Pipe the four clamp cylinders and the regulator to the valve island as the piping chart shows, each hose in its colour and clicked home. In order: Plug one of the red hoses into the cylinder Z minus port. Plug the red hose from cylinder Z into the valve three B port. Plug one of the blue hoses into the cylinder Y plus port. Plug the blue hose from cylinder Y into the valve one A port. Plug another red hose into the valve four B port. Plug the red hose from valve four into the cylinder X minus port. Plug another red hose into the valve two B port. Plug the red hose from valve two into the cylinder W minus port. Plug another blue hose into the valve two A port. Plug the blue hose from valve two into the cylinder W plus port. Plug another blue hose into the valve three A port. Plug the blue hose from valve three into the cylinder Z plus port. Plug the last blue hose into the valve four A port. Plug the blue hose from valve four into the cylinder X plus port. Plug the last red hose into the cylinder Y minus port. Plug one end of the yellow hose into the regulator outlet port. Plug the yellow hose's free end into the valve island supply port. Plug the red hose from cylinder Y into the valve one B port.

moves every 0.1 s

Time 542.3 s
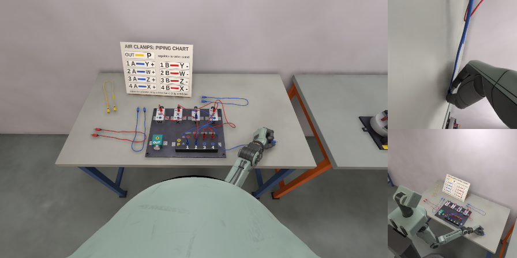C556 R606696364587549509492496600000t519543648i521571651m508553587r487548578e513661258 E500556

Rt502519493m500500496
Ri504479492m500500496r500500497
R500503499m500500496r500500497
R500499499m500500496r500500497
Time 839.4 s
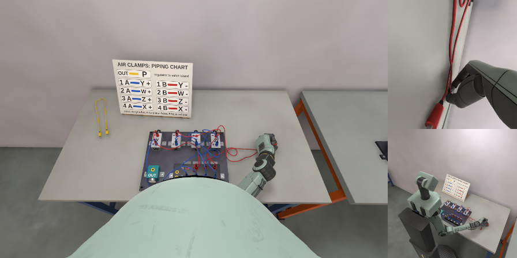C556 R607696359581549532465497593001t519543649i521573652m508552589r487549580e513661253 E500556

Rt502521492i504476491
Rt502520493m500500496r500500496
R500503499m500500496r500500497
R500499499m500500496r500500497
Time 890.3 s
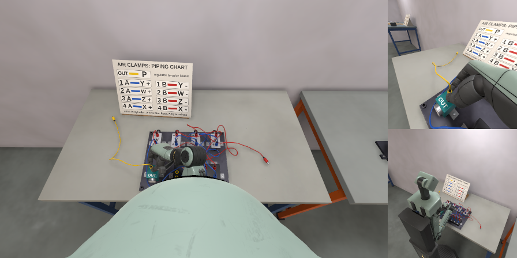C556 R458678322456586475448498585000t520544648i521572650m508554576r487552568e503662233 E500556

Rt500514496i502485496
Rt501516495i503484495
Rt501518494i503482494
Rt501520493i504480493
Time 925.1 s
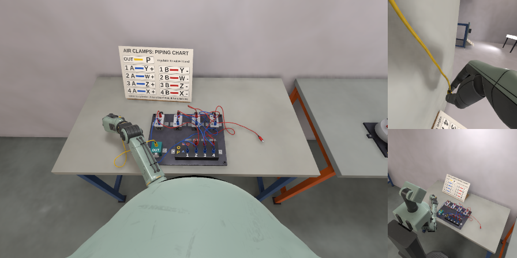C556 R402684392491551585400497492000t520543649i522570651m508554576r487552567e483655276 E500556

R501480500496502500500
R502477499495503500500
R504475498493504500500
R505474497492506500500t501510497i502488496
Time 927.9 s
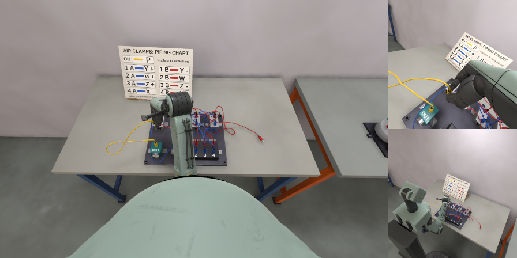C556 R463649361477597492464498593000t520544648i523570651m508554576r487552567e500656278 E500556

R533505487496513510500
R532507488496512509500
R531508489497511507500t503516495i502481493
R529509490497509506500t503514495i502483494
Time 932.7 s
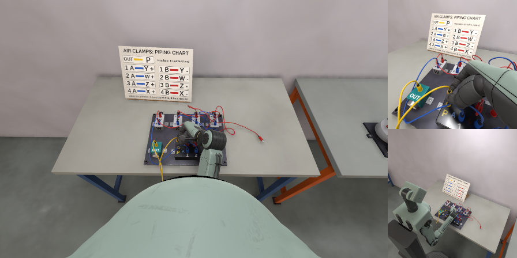C556 R486677355447584495497504600000t520542649i521570651m508554576r487552567e504662250 E500556

R501502490t501510497i502489496
R501501490
R501502492
R501501495
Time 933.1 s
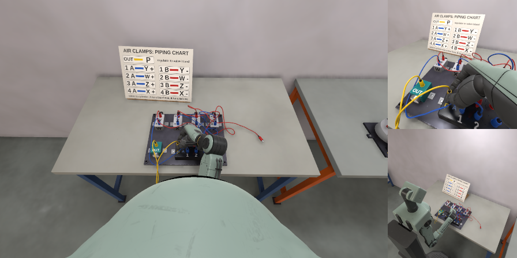C556 R486678351447585496497504600000t520543649i522570650m508554576r487552567e504662245 E500556

hold
R500500499
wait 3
R500500500499500499500
R500501501
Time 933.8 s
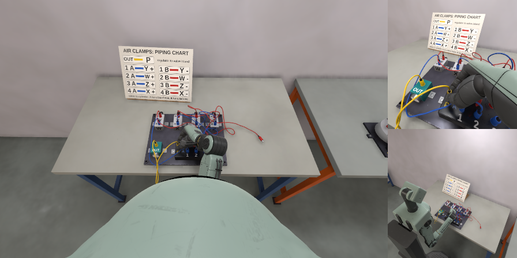C556 R486678350447585495497504600000t520543649i522570650m508554576r487552567e504662245 E500556

R500502501
R500503500500501499500
R500503500
R500503500500500500500
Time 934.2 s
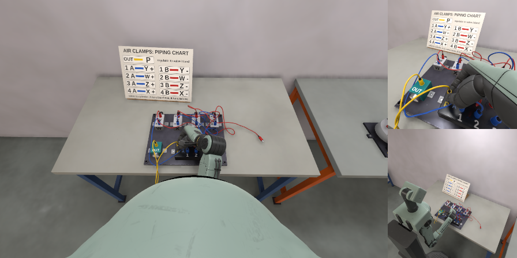C556 R486679351448585495498505600000t520543649i522570650m508554576r487552567e503662245 E500556

R500503500
Rt501511497i502488497
R500502500
Rt501513496i502486496
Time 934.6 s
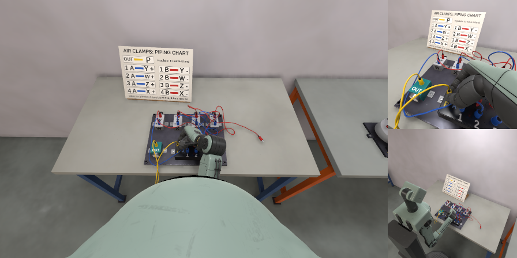C556 R486680351448585495498505600000t520542649i522569651m508554576r487552567e503662245 E500556

Rt501515495i502484494
Rt501518494i503482493
Rt501520493i503480492
Rt502522493i504478492
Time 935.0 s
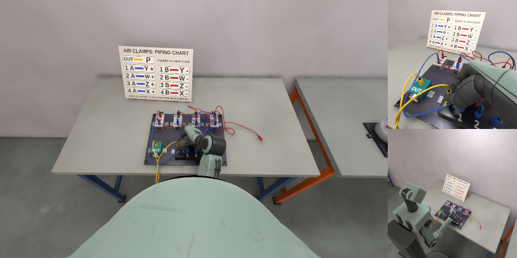C556 R486680351448585495498505600000t520542649i522569650m508554576r487552567e503662245 E500556

hold
hold
hold
R500503499
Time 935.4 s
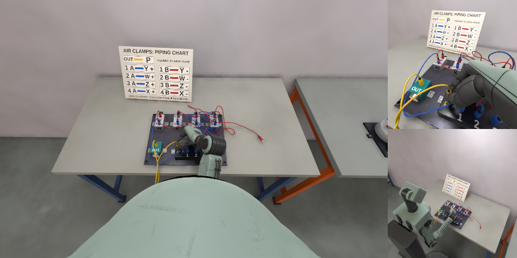C556 R486680351448585495498505600000t520543649i523569651m508554576r487552567e503662245 E500556

R500504499
R500505500
R500506500
R500506500
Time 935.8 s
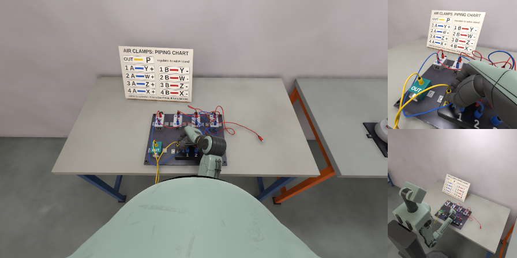C556 R486681351448585495498504600000t520543649i523569651m508554576r487552567e503662245 E500556

R500505500
R500505499
hold
hold
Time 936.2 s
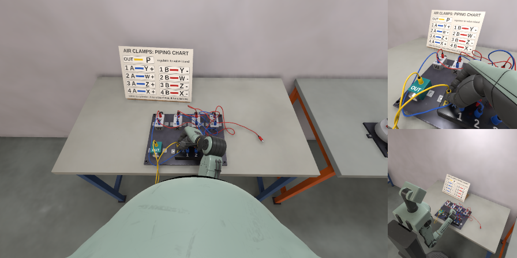C556 R487681351448585495498504600000t520543649i523569651m508554576r487552567e503662245 E500556

R500502500t501522492
R500500500t501516495i502484494m500500503r500498503
R500500500t500505498i500496498m500498508r500497508
R500500500t499497499i498504499m500499509r500499508
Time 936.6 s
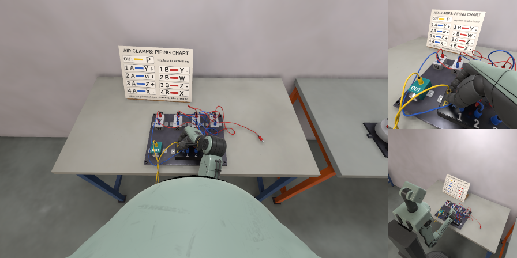C556 R487681351448585495498505600000t520543649i523569651m508553579r487550571e503662244 E500556

R499499500t499496499i498505499m499500507r500498509
R498499500t499496500i498504499m499500507r500499508
R498498500t500496500i499503500m500499504r500499507
R498498500i500501500m500500503
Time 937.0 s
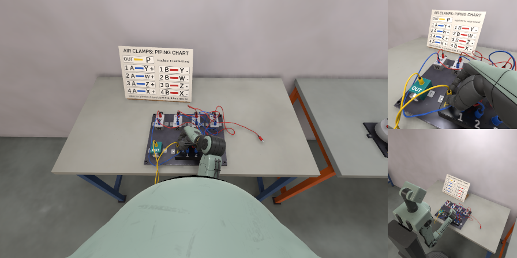C556 R486680351448585495498505600005t519539648i521574650m508552589r487548581e503662245 E500556

hold
Rr500500499
Rt500499501r500500498
Rt500500501r500500497
hold
R499500500t500504500i500496500
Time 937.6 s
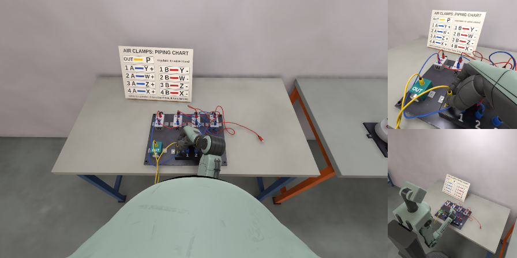C556 R486680351448585495498505600007t519537649i521574650m508552590r487548580e503662245 E500556

Rt500506500
Rt500506499
Rt500501499i500496500
Rt501508498i501493498
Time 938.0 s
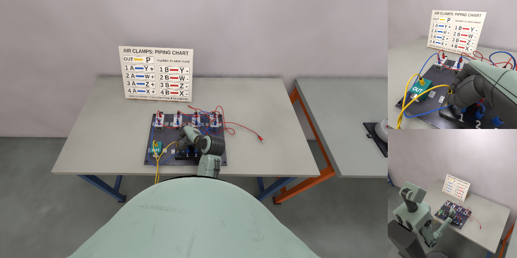C556 R485680351448585495498505600002t520541649i521572650m508552590r487548580e503662245 E500556

Rt502520493i503481493m500500497r500500497
R500501500t504533487i506470486m500500496r500500496
Rt504535484i506468484
R501503500t504534485m500500496r500500496
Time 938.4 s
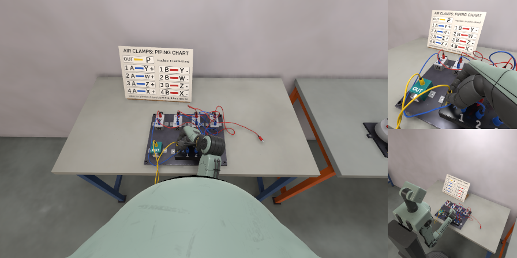C556 R485680351448585495498505600000t519543648i522569650m508553586r487549576e503662245 E500556

R501505500m500500496
R500507500m500500496r500500497
R500509500t504534485i505468484m500500496r500501497
R500510500
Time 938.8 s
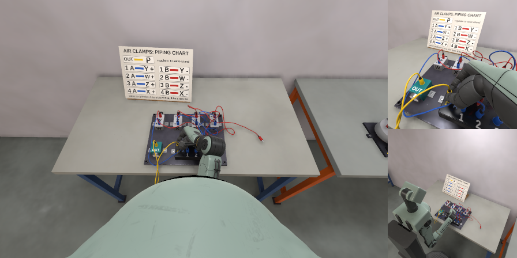C556 R486681351448585495498504600000t521544648i523569650m508553581r487549573e503662245 E500556

R500511500m500500496r500501497
hold
Rm500500497r500501497
Rm500501498
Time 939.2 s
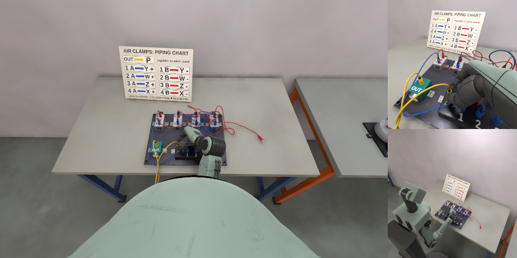C556 R486681351447585496498504600000t522543648i523569650m508553578r487550570e503662245 E500556

hold
Rm500501499r499502499
hold
Rt503533485i505468485r500501500
R499502500t501524490i503477490m500500502r500499503
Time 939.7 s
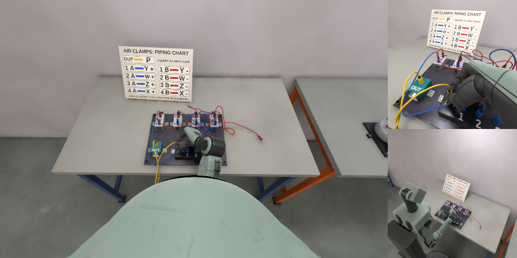C556 R486682351448585496498504600000t521543648i523569650m508554576r486552567e503662244 E500556

R500499500t499506497i500495497m500499504r501497508
R500499500t499493500i499507500m500499511r500498507
R501499500t500491501i499509501m500499507r500499507
R502497500t500491501i499509501r500499508
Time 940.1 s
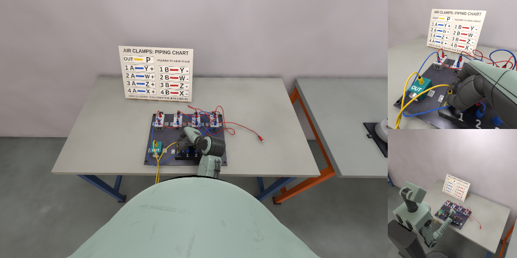C556 R486681351448585495498505600006t520539648i521575650m508553585r487549575e503662244 E500556

R503495500t499492501i499504501m500500503r500499508
R505490501t499495500r500500506
R507483501i500499500
R510475500m500500503r500500499
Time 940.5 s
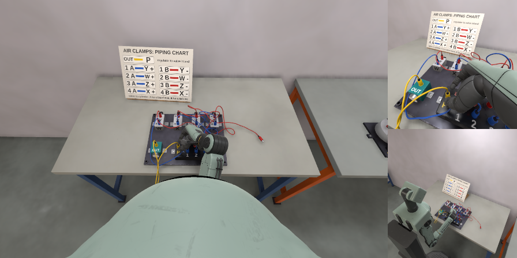C556 R488677351448585495498505600015t520532649i520579651m508552587r487549583e504662246 E500556

R513469500r500500497
R512468500t500501500
R510471501r500500498
R507478501t500502500
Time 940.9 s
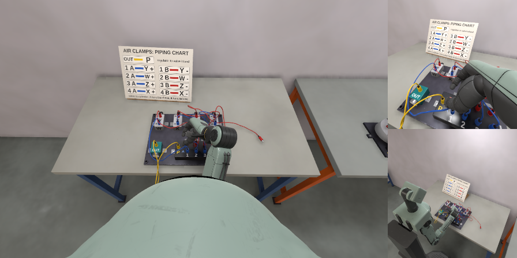C556 R493663351448585495498504600014t520532649i521578650m508552590r487549580e506662254 E500556

R505486500t500502500
R503493500t500502500
hold
hold
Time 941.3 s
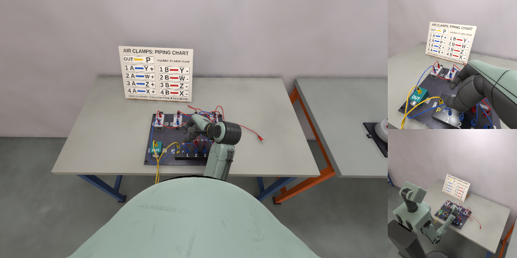C556 R495659351448585495498505600012t520534649i521578650m508552590r487548580e507661257 E500556

hold
hold
R504500499500502499500i500498500
R509499499500504497500t500505499i501494499m500500499r500500499
R516497498500508494500t500501500i500499500m499500500r500500499
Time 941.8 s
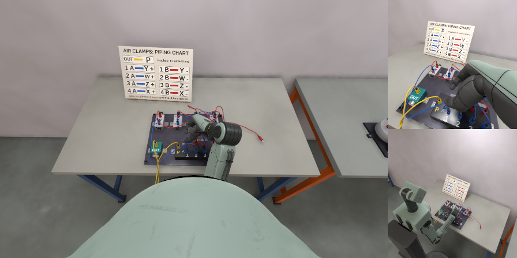C556 R496659351449586496500505600012t520534649i521577650m508552590r487548580e507661257 E500556

R523497498500511492500r499500500
R530496497499515489500r500500501
R537496497498518487500
R541495498498519486500m501500500
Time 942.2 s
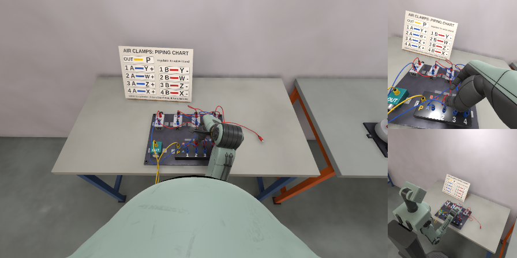C556 R510658350464593505524504597010t520535649i521576650m507552590r486548580e507661256 E500556

R544493498497518486500
R547491498496518487500
R550491498495517488500
R553492499494516488500
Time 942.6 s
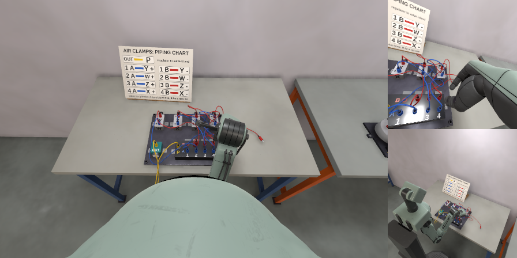C556 R529655349481598508547502588010t520535649i521577650m508553590r487548580e510661261 E500556

R555493499494516489500
R556495499493517489500
R557498500492518489500
R556501500491518489500
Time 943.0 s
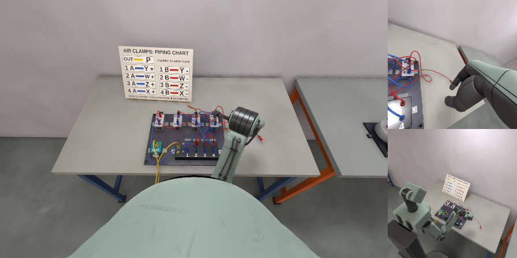C556 R558653348499600499571501571010t520535649i521577650m508553590r487548580e516658271 E500556

R555503500490518489500
R552505501490518491500
R547507501491516492500
R541509501492514493500
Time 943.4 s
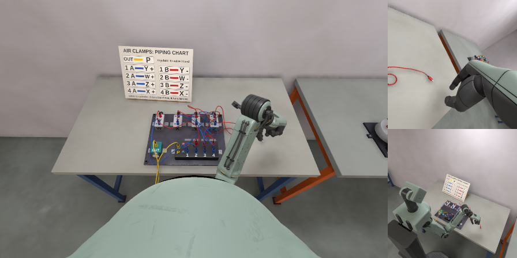C556 R581655347509598483587500549010t520535649i521577650m508553590r487548580e522654280 E500556

R533511501493511494500
R525510501495508495500
R517509500496506497500
R511506500498504498500
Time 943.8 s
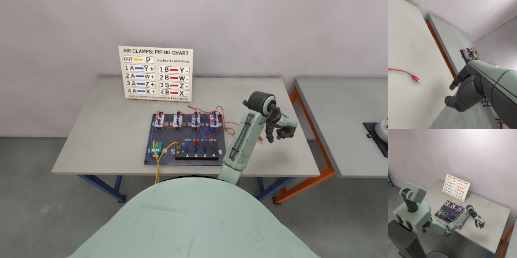C556 R593659347512596473593499537010t520535649i521577650m508553590r487548580e525651285 E500556

R507504500499502498500
R503502500
hold
hold
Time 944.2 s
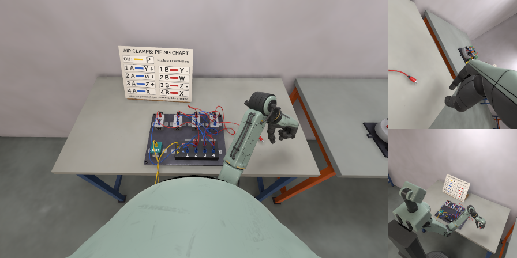C556 R595660347513595472594498535010t520535649i521577650m508553590r487548580e526651285 E500556

hold
hold
B504500500
B515500500
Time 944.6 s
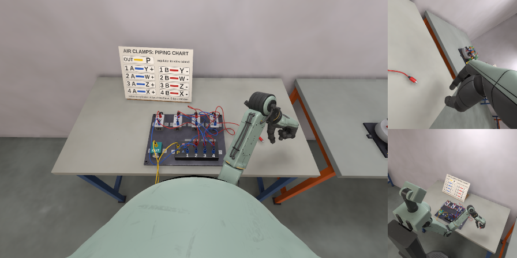C556 R595660348513595472594498535010t520535649i521577650m508553590r487548580e525651285 E500556

B528500500
B538500500
B540500500
B535500500
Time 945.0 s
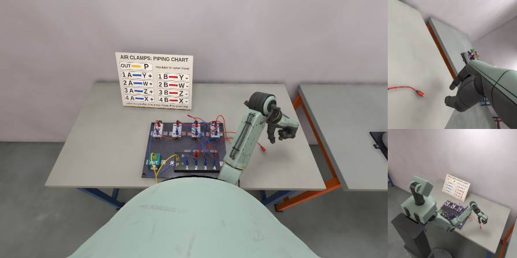C556 R595661347513595472594498535010t520535649i521577650m508553590r487548580e525651281 E500556

B523500500
hold
hold
hold
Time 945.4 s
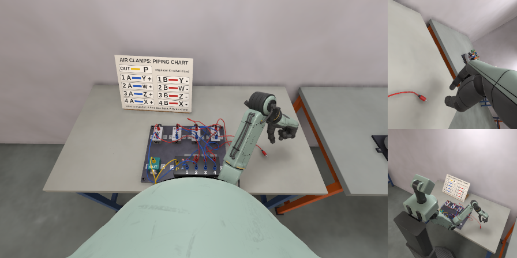C556 R595660347513595472594498535010t520535649i521577650m508553590r487548580e526651285 E500556

hold
hold
R500504501
R500506499
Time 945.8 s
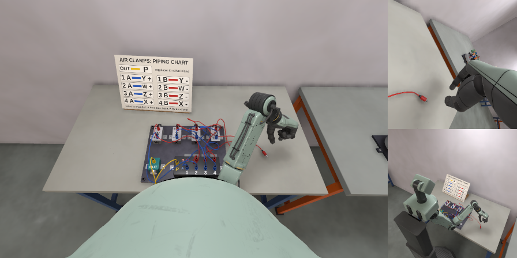C556 R595661347513595472594498535010t520535649i521577650m508553590r487548580e525651284 E500556

R500510499
R500516501
R500522502
R500524502
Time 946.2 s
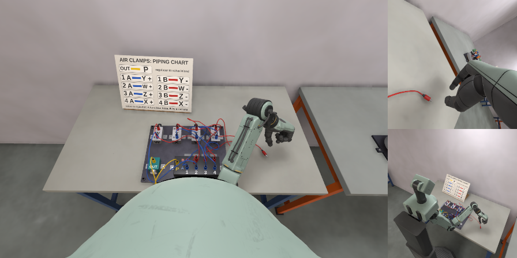C556 R595669348513595472594498535010t520535649i521577650m508553590r487548580e524652282 E500556

R500522500
R500517500
R500512500
R500508500
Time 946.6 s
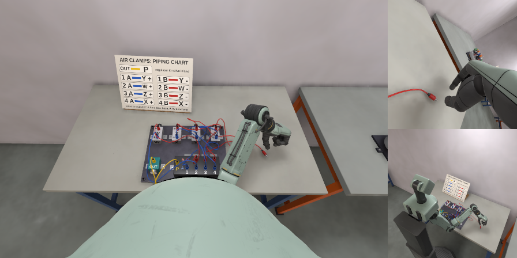C556 R595676348513595472594498535010t520535649i521577650m508553590r487548580e523654280 E500556

R500504501
hold
hold
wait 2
R500502500497500499500
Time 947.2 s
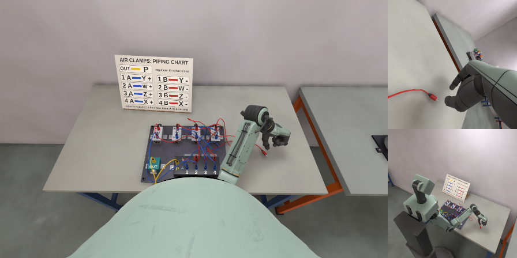C556 R595677348513595472594498535010t520535649i521577650m508553590r487548580e522654280 E500556

R499505501493501497500
R498510503489501495500
R497514505485501494500
R496517506481501493500
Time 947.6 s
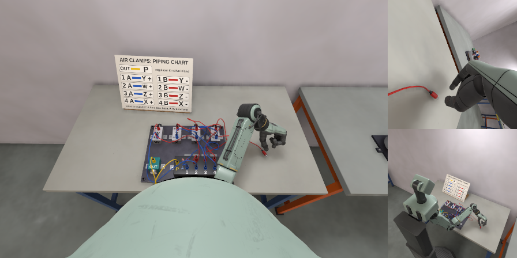C556 R594681349518588457594497534010t520535649i521577650m508553590r487548580e522652284 E500556

R496518506480501493500
R496518506481501493500
R497517505483501494500
R498516503484501494500
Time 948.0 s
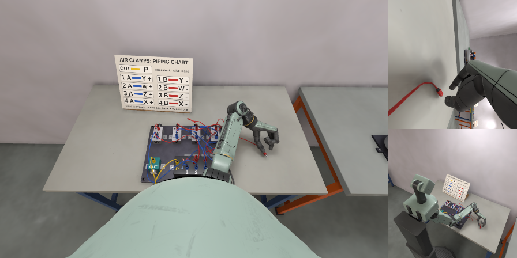C556 R593688350525569432594497533010t520535649i521577650m508553590r487548580e522647295 E500556

R498516503486501495500
R498517503488500496500
R498515502492500497500
R499513500495500498500
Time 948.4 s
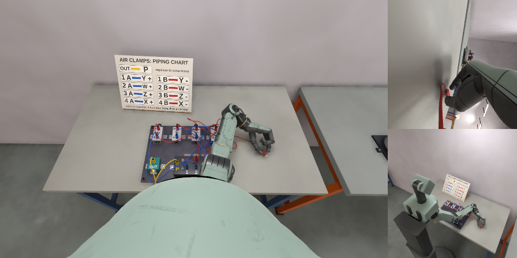C556 R592694350529553420595497532010t520535649i521577650m508553590r487548580e522640304 E500556

R500509500497500499500
R500505500498500500500
hold
R500503499
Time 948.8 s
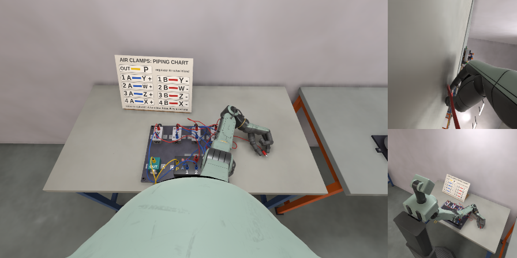C556 R593696351530549418595497532010t518535648i521577650m508553590r487548580e523638308 E500556

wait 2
Rt501503500i500496500
Rt501505500i501494500
hold
Rt501505500i501492499
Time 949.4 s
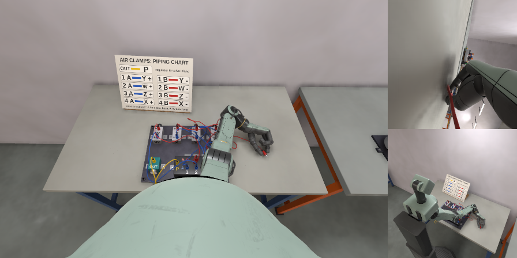C556 R593696351530549418595496533006t519539649i521575651m508553590r487548580e523638308 E500556

Rt501504500i501491499
Rt501504500i501491499
Rt501504500i502490499
Rt501500500i501492499
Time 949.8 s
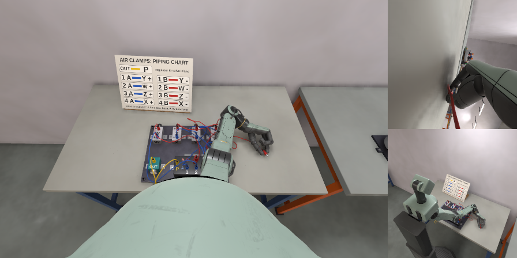C556 R593696351530550418594496533002t519542649i521573652m508553590r487548580e523638308 E500556

Rt501507498i502487496m500500499r500500498
Rt502514495i504480493m500499496r500500496
Rt503520493i505475490
Rt502519493m500500496r500500496
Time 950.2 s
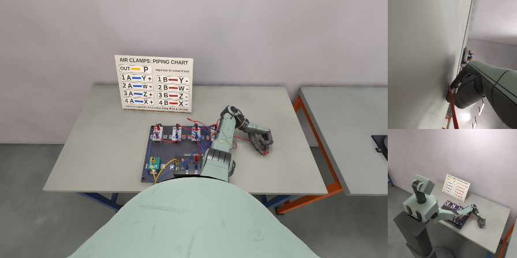C556 R593696351530549418594496533000t519544648i522571652m508552587r487548577e523638308 E500556

Rt502519493i504474490m500500496r500500497
Rm500500496r500500497
R499504500t503518494m500500496r500500497
R499498499
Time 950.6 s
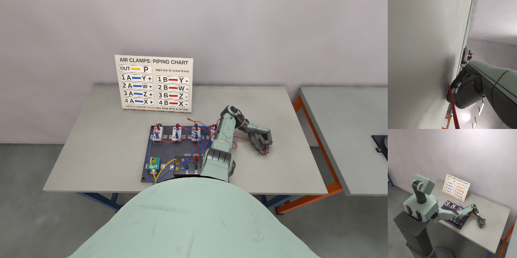C556 R593696351530549418595496532000t519544648i521571651m508552582r487549573e523638308 E500556

R499491499m500500496r500501497
R500482499t503517494i504478492r500501497
R500480499t502511497i503484495m500500496r500501497
R500485499t502513496i503483494m500501498r500501497
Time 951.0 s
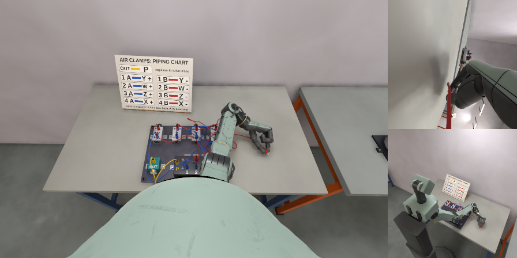C556 R592690350529550419595497533000t519543648i522570651m508552578r487550569e522640305 E500556

R500491500t502512497i502484495m500501498r500501498
Rt502510497i501487496m500502499r500502499
hold
R500500500i502488496
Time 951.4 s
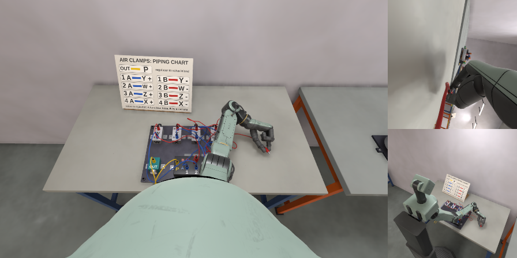C556 R592688350529550418595497532000t519542649i521570651m508554576r487551568e522641304 E500556

hold
hold
R500499500
R500497501500499500500
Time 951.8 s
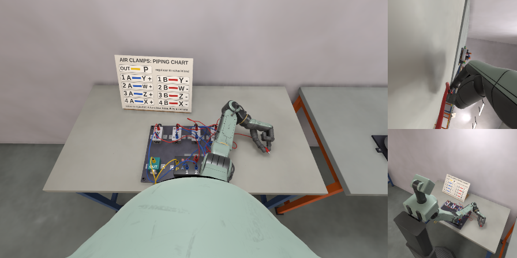C556 R592687350529550418595497532001t519542649i522570651m508554576r487552568e522640304 E500556

R499495501
R498491502501498500500
R498487503501497500500
R497483503501496499500
